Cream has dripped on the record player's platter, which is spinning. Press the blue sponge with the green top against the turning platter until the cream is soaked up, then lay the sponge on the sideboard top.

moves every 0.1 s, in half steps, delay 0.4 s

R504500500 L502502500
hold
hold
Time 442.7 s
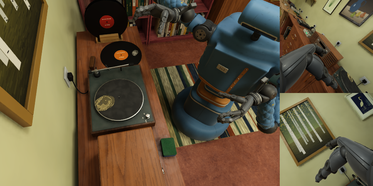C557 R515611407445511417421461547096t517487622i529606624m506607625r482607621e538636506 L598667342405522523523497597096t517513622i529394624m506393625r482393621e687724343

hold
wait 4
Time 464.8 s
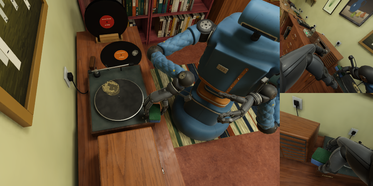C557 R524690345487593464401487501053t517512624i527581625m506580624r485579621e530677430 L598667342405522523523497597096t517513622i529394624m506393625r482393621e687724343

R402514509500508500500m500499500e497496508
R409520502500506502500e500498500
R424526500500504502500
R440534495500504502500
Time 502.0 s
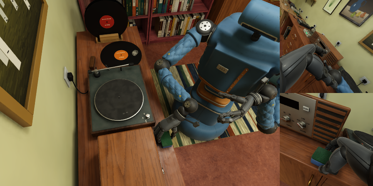C557 R542723323495592462403487480056t517510623i527582625m506581625r484580621e541692420 L598667341405522523523497597096t517513622i529394624m506393625r482393621e687724343

Rt500487500i501514500m500514500r499514500
Rt500489500i501510500m500511500r499511500
Rt500494500
hold
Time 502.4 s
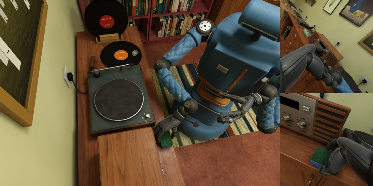C557 R542723323495592462403487480068t517504623i527589625m506589625r484588621e541692420 L598667341405522523523497597096t517513622i529394624m506393625r482393621e687724343

R500498502r500501500
R502484502
R503466506
R506448515
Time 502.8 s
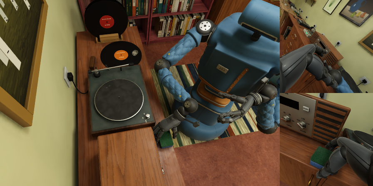C557 R542723323495592462403487480089t517494623i528599625m506599625r483599621e541692420 L598667342405522523523497597096t517513622i529394624m506393625r482393621e687724343

R510436523e486468502
R514430534
R519430544
R521440549
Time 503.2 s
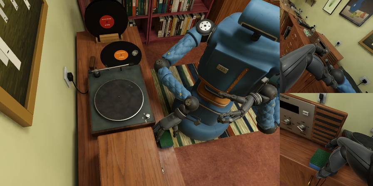C557 R543718324495592462403486480089t517494623i528599625m506599625r483599621e541691420 L598667341405522523523497597096t517513622i529394624m506393625r482393621e687724343

R523448547
R520458540
R517464532e491480505
R510480519
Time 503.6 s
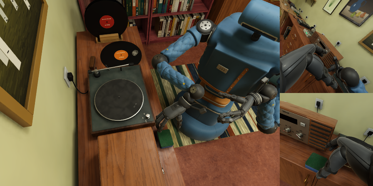C557 R546701333495592462403486480089t517494623i528599625m506599625r483599621e536684422 L598667342405522523523497597096t517513622i529394623m506393625r482393621e687724343

hold
hold
hold
R502500502
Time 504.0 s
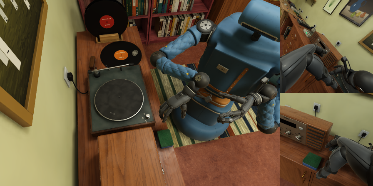C557 R550693340495592462403486480089t517494623i528599625m506599625r483599621e534681424 L598667342405522523523497597096t517513622i529394624m506393625r482393621e687724343

hold
hold
hold
hold
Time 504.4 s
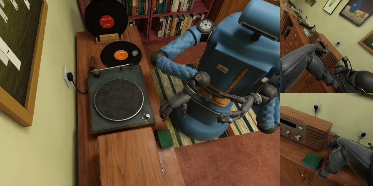C557 R550693340495592462403487480089t517494623i528599625m506599625r483599621e534681424 L598667341405522523523497597096t517513622i529394624m506393625r482393621e687724343

hold
hold
hold
hold
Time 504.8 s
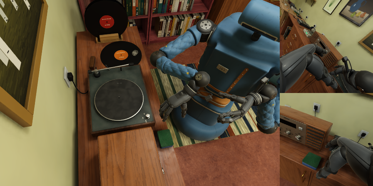C557 R550693340495592462403487480089t517494623i528599625m506599625r483599621e534681424 L598667342405522523523497597096t517513622i529394624m506393625r482393621e687724343

hold
hold
hold
hold
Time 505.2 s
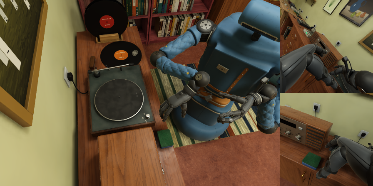C557 R550693340495592462403487480089t517494623i528599625m506599625r483599621e534681424 L598667342405522523523497597096t517513622i529394624m506393625r482393621e687724343

hold
hold
hold
hold
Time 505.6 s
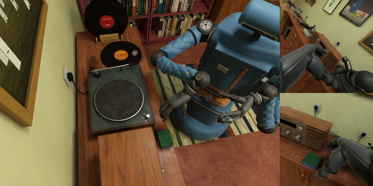C557 R550693340495592462403487480089t517494623i528599625m506599625r483599621e534681424 L598667342405522523523497597096t517513622i529394624m506393625r482393621e687724343

hold
hold
hold
hold
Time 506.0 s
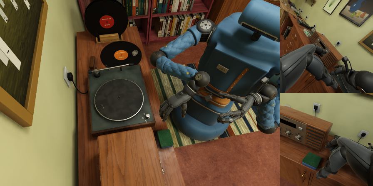C557 R550693340495592462403487480089t517494623i528599625m506599625r483599621e534681424 L598667342405522523523497597096t517513622i529394624m506393625r482393621e687724343

hold
hold
hold
hold
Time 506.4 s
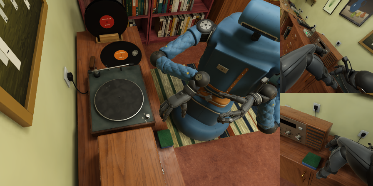C557 R550693340495592462403487480089t517494623i528599625m506599625r483599621e534681424 L598667342405522523523497597096t517513622i529394624m506393625r482393621e687724343

hold
hold
hold
hold
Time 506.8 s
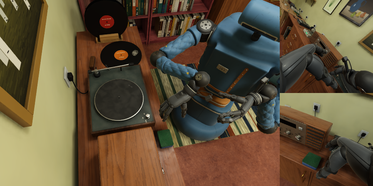C557 R550693340495592462403487480089t517494623i528599625m506599625r483599621e534681424 L598667342405522523523497597096t517513622i529394624m506393625r482393621e687724343

hold
hold
hold
hold
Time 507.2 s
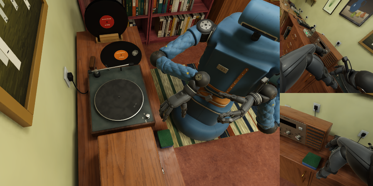C557 R550693340495592462403487480089t517494623i528599625m506599625r483599621e534681424 L598667342405522523523497597096t517513622i529394624m506393625r482393621e687724343

hold
hold
hold
hold
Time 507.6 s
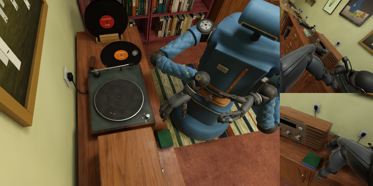C557 R550693340495592462403487480089t517494623i528599625m506599625r483599621e534681424 L598667342405522523523497597096t517513622i529394624m506393625r482393621e687724343

hold
hold
hold
hold
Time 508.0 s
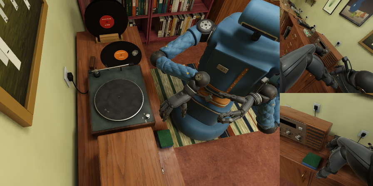C557 R550693340495592462403487480089t517494623i528599625m506599625r483599621e534681424 L598667342405522523523497597096t517513622i529394624m506393625r482393621e687724343

done
